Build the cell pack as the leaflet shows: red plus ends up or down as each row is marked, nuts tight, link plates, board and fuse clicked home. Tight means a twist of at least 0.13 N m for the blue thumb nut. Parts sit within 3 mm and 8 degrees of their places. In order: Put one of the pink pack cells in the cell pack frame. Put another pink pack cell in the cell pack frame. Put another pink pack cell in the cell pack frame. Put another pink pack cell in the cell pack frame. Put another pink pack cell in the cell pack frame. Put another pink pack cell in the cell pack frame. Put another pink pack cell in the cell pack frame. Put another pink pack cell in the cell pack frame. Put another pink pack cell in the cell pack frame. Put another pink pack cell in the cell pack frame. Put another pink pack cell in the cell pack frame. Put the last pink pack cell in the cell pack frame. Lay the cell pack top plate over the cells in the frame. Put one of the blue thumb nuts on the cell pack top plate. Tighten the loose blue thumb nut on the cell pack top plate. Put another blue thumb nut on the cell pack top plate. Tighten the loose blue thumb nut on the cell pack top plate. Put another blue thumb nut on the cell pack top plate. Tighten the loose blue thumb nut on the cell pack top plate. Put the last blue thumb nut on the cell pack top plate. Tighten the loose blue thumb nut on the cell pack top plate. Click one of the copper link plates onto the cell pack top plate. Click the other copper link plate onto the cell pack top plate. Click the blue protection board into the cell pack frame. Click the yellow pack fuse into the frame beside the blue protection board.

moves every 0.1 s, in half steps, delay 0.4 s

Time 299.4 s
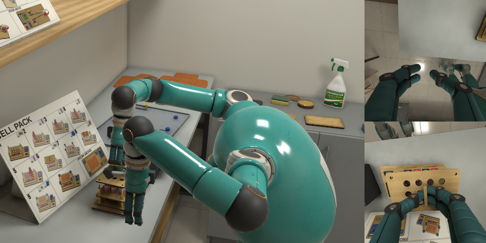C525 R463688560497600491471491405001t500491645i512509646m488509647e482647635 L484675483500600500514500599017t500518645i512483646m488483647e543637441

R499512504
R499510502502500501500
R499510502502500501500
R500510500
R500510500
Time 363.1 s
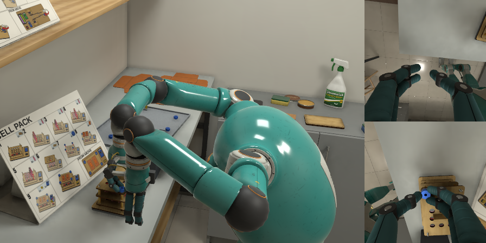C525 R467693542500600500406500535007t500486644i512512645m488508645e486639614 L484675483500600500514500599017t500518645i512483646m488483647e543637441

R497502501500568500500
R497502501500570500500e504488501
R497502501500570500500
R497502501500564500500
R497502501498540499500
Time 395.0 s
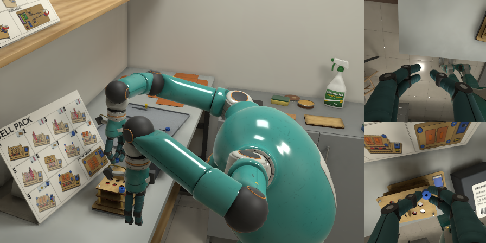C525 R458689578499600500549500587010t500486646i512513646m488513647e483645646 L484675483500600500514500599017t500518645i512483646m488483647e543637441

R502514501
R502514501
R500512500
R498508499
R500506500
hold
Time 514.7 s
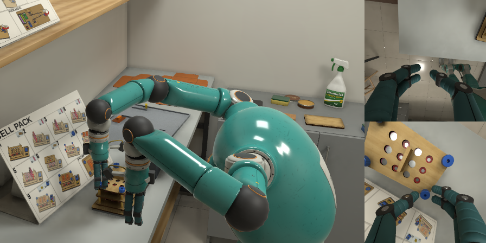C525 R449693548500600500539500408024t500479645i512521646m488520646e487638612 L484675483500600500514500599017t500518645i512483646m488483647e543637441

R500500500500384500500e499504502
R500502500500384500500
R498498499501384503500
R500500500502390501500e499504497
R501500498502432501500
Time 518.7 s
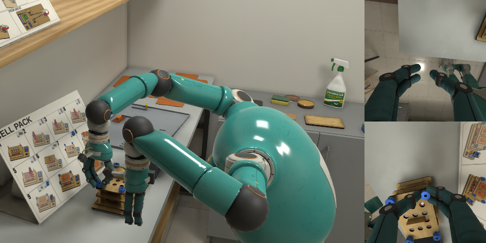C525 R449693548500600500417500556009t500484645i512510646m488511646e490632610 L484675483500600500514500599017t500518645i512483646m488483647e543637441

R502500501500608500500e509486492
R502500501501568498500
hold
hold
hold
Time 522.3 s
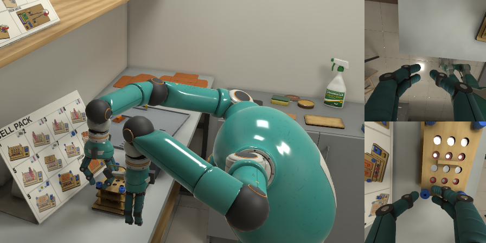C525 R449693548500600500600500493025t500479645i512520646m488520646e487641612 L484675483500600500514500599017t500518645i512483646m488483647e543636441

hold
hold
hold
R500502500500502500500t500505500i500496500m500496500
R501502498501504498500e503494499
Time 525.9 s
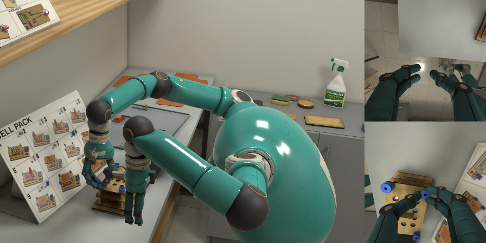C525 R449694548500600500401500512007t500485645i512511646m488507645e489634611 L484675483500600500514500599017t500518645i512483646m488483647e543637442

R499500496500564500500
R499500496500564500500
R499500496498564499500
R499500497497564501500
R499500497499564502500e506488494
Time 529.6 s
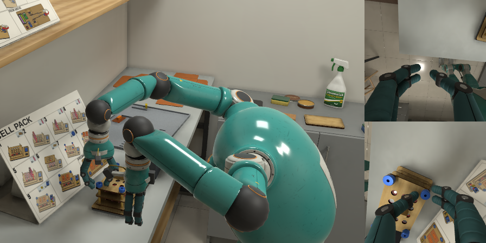C525 R449693547500600500404500472025t500478645i512521646m488521646e489635611 L484675483500600500514500599017t500518645i512483646m488483647e543637441

hold
hold
R500500500500504500500t500504500i500497500m500497500
R500502500500506500500i500496500
R500502500500506500500t500504500i500496500m500496500
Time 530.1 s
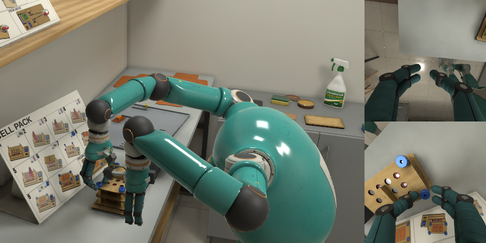C525 R449693547500600500428500430025t500478645i512521646m488521646e488636611 L484675483500600500514500599017t500518645i512483646m488483647e543637441

R499502502500504500500t500504500i500496500m500496500
R499502502500504500500t500499500i500496500
R500502500500506500500i500496500m500496500
R500500500500514500500i500496500
R500500500500524500500i500496500m500496500
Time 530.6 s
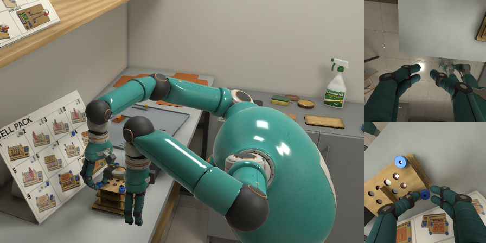C525 R449693548500600500426500432019t500482645i512518646m488518646e488636611 L484675483500600500514500599017t500518645i512483646m488483647e543637441

R500500500500540500500i500496500m500496500
R500500500500556500500i500501500
R500500500500564500500t500502500i500499500m500499500
R500500500500566500500t500510496i500493497m500493497e505490497
R500500500498566499500t500520491i500485493m500486493
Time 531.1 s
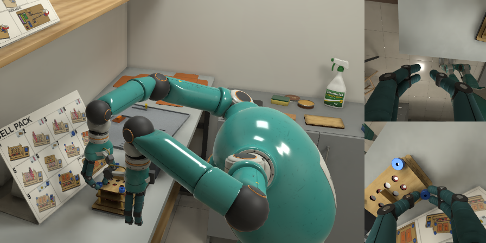C525 R449694548500600500419500441015t500481645i512513646m488514646e488636611 L484675483500600500514500599017t500518645i512483646m488483647e543637441

R500500500498566499500t500525487i500480490m500480490
R500500500500566500500
R499498502500566500500i500483492e505488497
R501498503500566500500t500521490i500485493m500483492
R501498503500566500500t500517493i500489495m500486494
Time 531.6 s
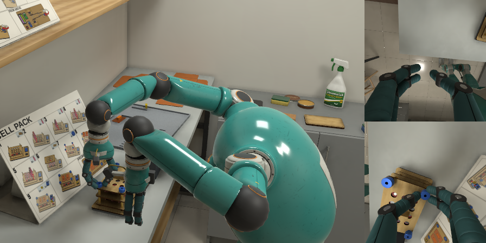C525 R449694548500600500400500495010t500484644i512510646m488512646e489634611 L484675483500600500514500599017t500518645i512483646m488483647e543637442

R501498503500566500500t500519491i500487494m500483493
R501498503500566500500t500522490i500485493m500481492
R501498503500566500500t500523488i500484492m500480490e507486498
R501498503498566499500
R503500503498566499500i500485493
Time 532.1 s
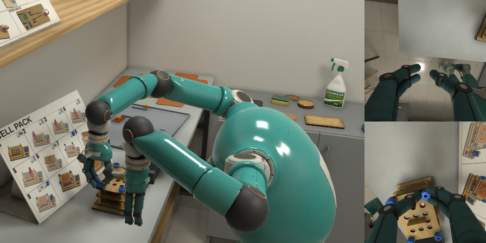C525 R449694547500600500416500554008t500485644i512508645m488511646e490632610 L484675482500600500514500599017t500518645i512483646m488483647e543637441

R504500501500564500500i500486493
R504498501501548498500
R502500501500478500500
Ri500490495m500478489
hold
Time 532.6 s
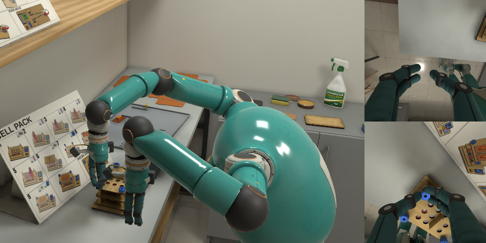C525 R449694547500600500462500593007t500485644i512507645m488512646e491630610 L484675482500600500514500599017t500518645i512483646m488483647e543637441

hold
hold
R503498503t500513494i500494497m500487495
R505498504501496498500t500501500i500499500m500499500
R505496504t500499500i500501500m500501500
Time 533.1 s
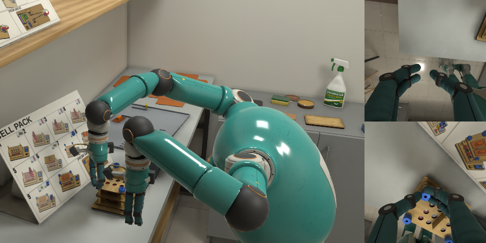C525 R448694547500600500465500594007t500485644i512505645m488512646e491631610 L484675482500600500514500599017t500518645i512483646m488483647e543637442

R507496504500496500500t500498500i500502500m500503500
R507498504500494500500t500498499i500503499m500504499
R505498504501492498500t500497499i500504499
R505498504501484498500m500503500
R504500501500470500500i500502500e501496503
R501500498500446500500t500501500
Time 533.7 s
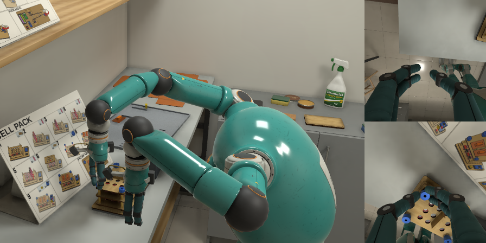C525 R449693548499600500463500593013t500481645i512508645m488514646e490630610 L484675482500600500514500599017t500518645i512483646m488483647e543637441

R501500498500424500500t500503500
R500500500500416500500i500499499
R500500500502420501500i500498499e499506502
R500500500502450501500i500497499
R501500498500480500500t500501500i500497499
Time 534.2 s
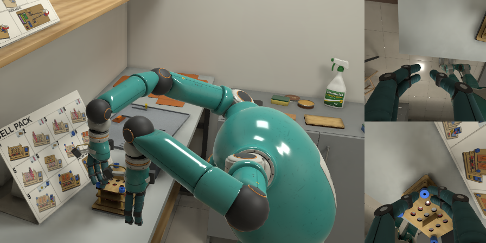C525 R449693548500600500436500577019t500480644i512513645m488518646e490630611 L484675483500600500514500599017t500518645i512483646m488483647e543637442

Ri500496499
Rt500501500
R502500501500502500500t500497502i500502501m500498501
Ri500503501m500497500
R500502500500502500500t500497501m500496500
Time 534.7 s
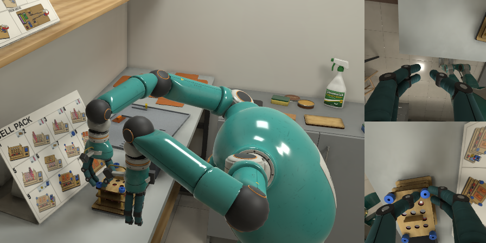C525 R449693548500600500408500539017t500482644i512513645m488518646e490632611 L484675483500600500514500599017t500518645i512483646m488483647e543637441

R500504500500504500500m500495500
hold
R500500500500502500500m500496500
R498500499500504500500m500495500
R500500500500506500500m500495500
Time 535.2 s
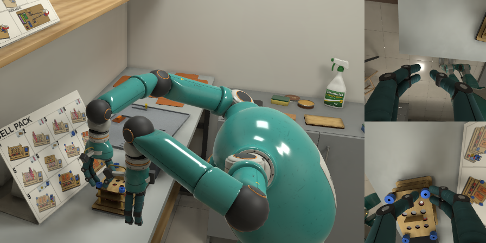C525 R449693548500600500409500541019t500479646i512515646m488515646e489632611 L484675483500600500514500599017t500518645i512483646m488483647e543637441

R500500500500508500500t500504499i500498500m500497499
R501500498500514500500t500515494i500490496m500490495
R501502498500520500500t500524490i500483493m500483491
R501500498500526500500t500521490i500484493m500483491
R500498500500530500500t500517493i500486495m500485493
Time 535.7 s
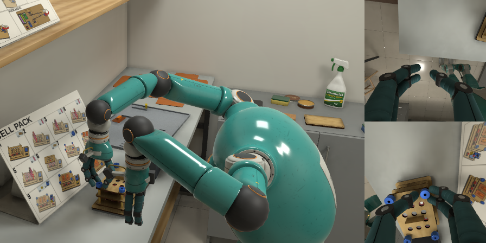C525 R449693548500600500410500544017t500478645i512515646m488510647e489632611 L484675483500600500514500599017t500518645i512483646m488483647e543637442

R498498499500532500500t500518492i500485494m500485493
R498498499500532500500t500520490i500483493m500483492
R500498500499532502500t500522489i500483492m500482491
R500500500499532502500
R500500500501490498500
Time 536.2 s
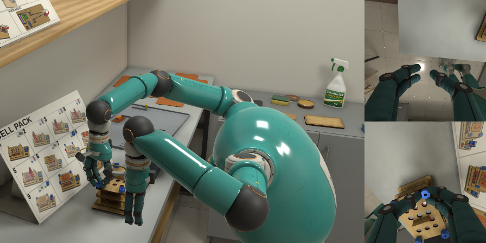C525 R449694548500600500423500563008t500485644i512512645m488508645e490632611 L484675483500600500514500599017t500518645i512483646m488483647e543637442

hold
hold
hold
hold
Rt500514494i500489496m500490496
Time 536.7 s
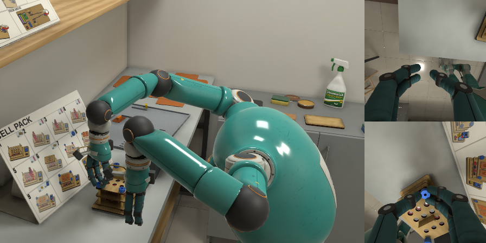C525 R449694548501600500430500571007t500485644i512511645m488507645e490632611 L484675483500600500514500599017t500518645i512483646m488483647e543637441

Rt500502499i500498499m500498499
Rt500499500i500501500m500501500
Rt500498500i500502500m500502500
Rt500497500i500503500m500503500
Rt500494500i500507500m500509500
Rt500490501i500512500m500517500
Rt500493501i500510501
Rt500497501i500506501m500509501
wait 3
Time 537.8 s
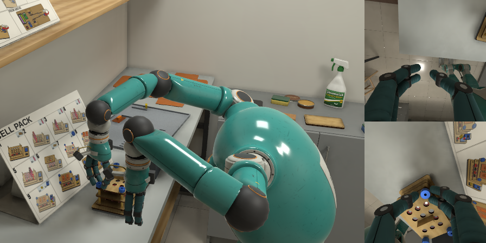C525 R449694548501600501430500571023t500477644i512519646m488516646e490633610 L484675483500600500514500599017t500518645i512483646m488483647e543637441

R500496500
R500486500
R499476508500502500500
R499468529500508500500
R499468556500512500500e499466554
R497478587500518500500e497462585
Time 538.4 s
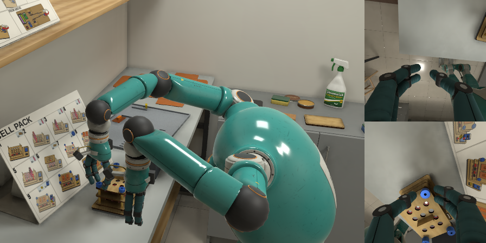C525 R449693548501600501430500571034t500474645i512525646m488525647e490632610 L484675483500600500514500599017t500518645i512483646m488483647e543637441

R496492610500524500500
R495496620500526500500
R495502625503524499500
R495500625503524499500e518486605
R495502625503526499500e525486597
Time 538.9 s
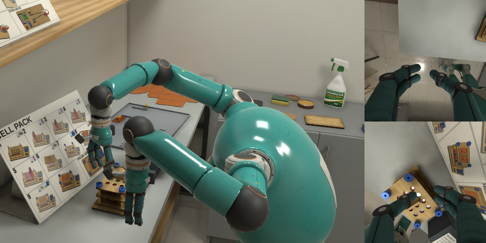C525 R449686563500600500438500579034t500474645i512525646m488525647e490626622 L484675482500600500514500599017t500518645i512483646m488483647e543637442

R496502623502526501500e529494593
R495504625502526501500e533500593
R495506625501524498500e535502585
R495508625501524498500
R496508623502526501500
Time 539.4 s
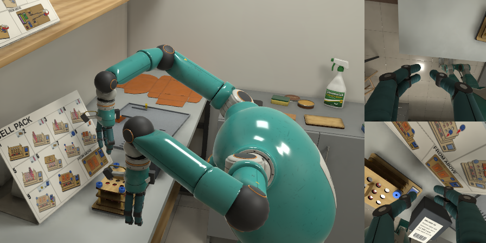C525 R448686597501600502459499591034t500474645i512525646m488525647e493621652 L484675483500600500514500599017t500518645i512483646m488483647e543637441

R496508623502526501500
R496508623503524499500
R493508624503524499500e540512553
R494508622502526501500e540510547
R494508622502526501500e534516543
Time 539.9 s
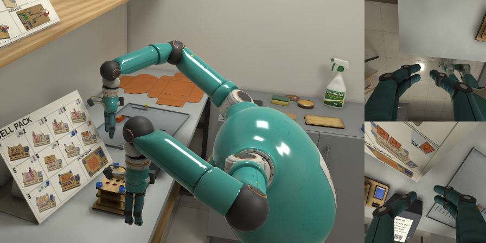C525 R447688631500600502482498598034t500474645i512525647m488525647e503623675 L484675483500600500514500599017t500518645i512483646m488483647e543637441

R495508625502526501500e532516538
R495510625502526501500e529516533
R495508625502524501500e523516526
R493508624502524501500e517518520
R493510624502526501500e510518514
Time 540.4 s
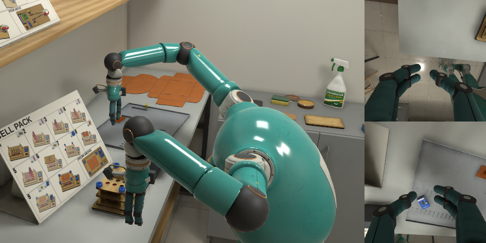C525 R446690665501600503506497600034t500474645i512525647m488525647e514627690 L484675483500600500514500599017t500518645i512483646m488483647e543637441

R495512620502526501500e504516508
R496512608502522501500e495516503
R497520587504516501500e489518501
R497530556504510501500
R498534527502506501500
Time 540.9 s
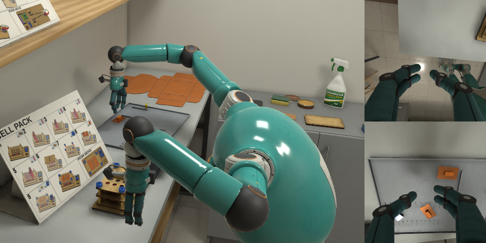C525 R445693699502600503530496595034t500474645i512525647m488525647e519632697 L484675483500600500514500599017t500518645i512483646m488483647e543637441

R497528510
R497518501
hold
R501502498
hold
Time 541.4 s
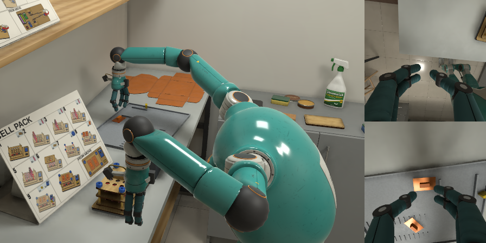C525 R445700716502600504540495591034t500474645i512525647m488525647e517637697 L484675483500600500514500599017t500518645i512483646m488483647e543637441

hold
hold
R500506500
R502514501
R503526499
R503532499
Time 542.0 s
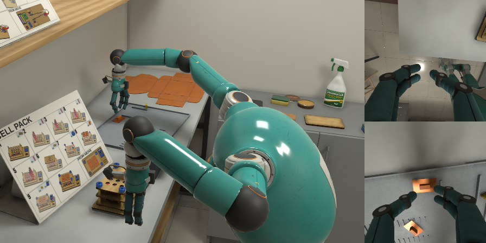C525 R445702716502600505540495591034t500474645i512525647m488525647e517638697 L484675483500600500514500599017t500518645i512483646m488483647e543637441

R500532500
R500526500
R501520498
R500512500
hold
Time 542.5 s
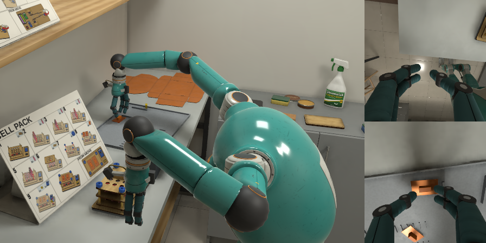C525 R445707716502600505540495591034t500474645i512525647m488525647e517639698 L484675483500600500514500599017t500518645i512483646m488483647e543637441

R498502499
hold
hold
Rt500504500i500496500m500496500
Ri500495500m500495500
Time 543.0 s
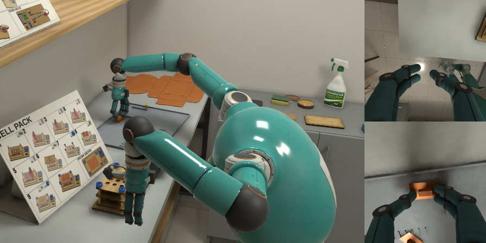C525 R445711716502600505540495591034t500474645i512525647m488525647e517641699 L484675483500600500514500599017t500518645i512483646m488483647e543637441

Rt500504500m500495500
Rt500504500i500495500m500495500
Rt500501500i500499500m500499500
Rt500504499i500497499m500498499
Rt500505498i500496498m500497499
Rt500507498i500494498m500496499
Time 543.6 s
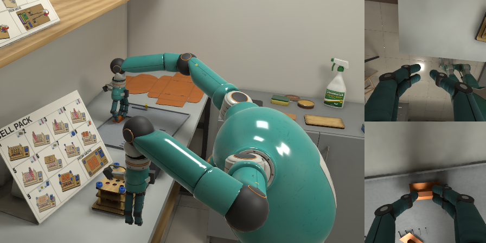C525 R445711715502600505540495591026t500478645i512521647m488521647e517641698 L484675483500600500514500599017t500518645i512483646m488483647e543637441

hold
hold
Ri500493498m500498499
R500498500i500492498
R501490498
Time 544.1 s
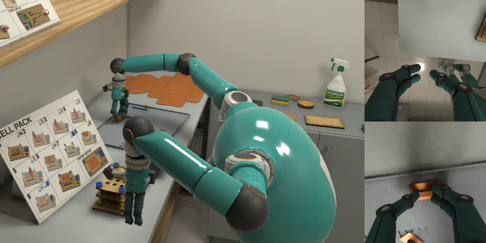C525 R445711715502600505540495591022t500480645i512521646m488517646e517641699 L484675483500600500514500599017t500518645i512483646m488483647e543637441

R502478494500498500500t500506498m500499500
R504466474500490500500
R508460448500482500500e516470501
R512460418498472499500i500491498m500499500
R516466394498466499500
R519470382498462499500t500506498
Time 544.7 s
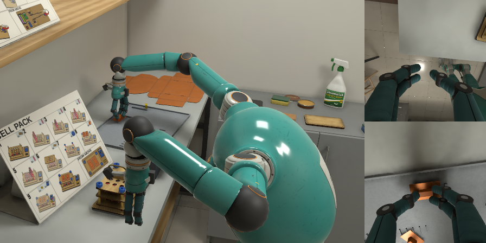C525 R445709715502600505540495592020t500481645i512521647m488515645e517640699 L484675483500600500514500599017t500518645i512483646m488483647e543637441

R519470378500460500500t500507498i500490497m500499500
R519472378498458499500e498474487
R519472378498458499500
R519470378498460499500
R519472376498460499500
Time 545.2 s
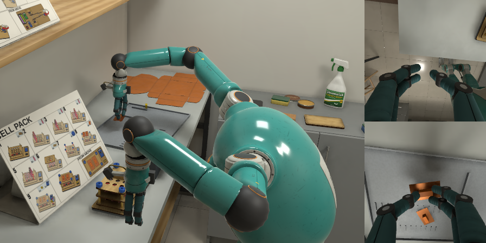C525 R448699692501600504514496599019t500481645i512521647m488514645e522634699 L484675483500600500514500599017t500518645i512483646m488483647e543637441

R519472378500460500500
R518472380500460500500e466472455
R517472377498460499500e464470448
R517474377498460499500e460474443
R519482378500460500500e457480438
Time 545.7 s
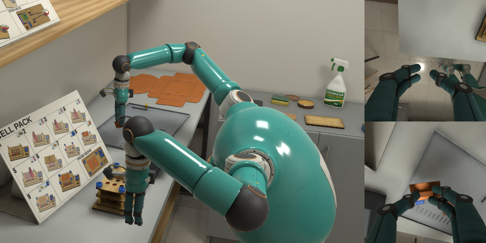C525 R453691658499600503476497597018t500481645i512521647m488513645e518628694 L484675483500600500514500599017t500518645i512483646m488483647e543637441

R519490378500460500500e457482431
R519496376500460500500e457486425
R517498375500460500500e459488419
R517500375500460500500e461492412
R517500375499460502500e465498409
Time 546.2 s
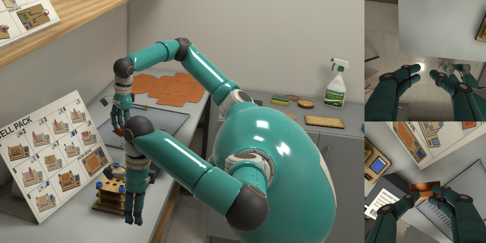C525 R457685624497600503441496581018t500481645i512521647m488513645e508621679 L484675483500600500514500599017t500518645i512483646m488483647e543637441

R517500377499460502500e470500404
R517502384500462500500
R514508404500470500500
R510514432499478502500
R505512464499488502500
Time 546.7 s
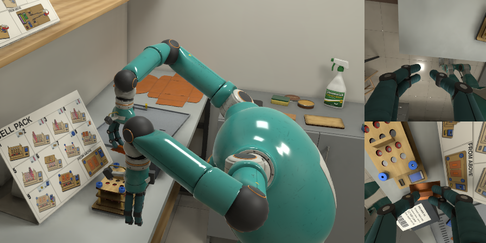C525 R462684590496600502415496553018t500481645i512521647m488513645e496618656 L484675483500600500514500599017t500518645i512483646m488483647e543637442

R502510486
R501506498
R500504500498500499500
hold
hold
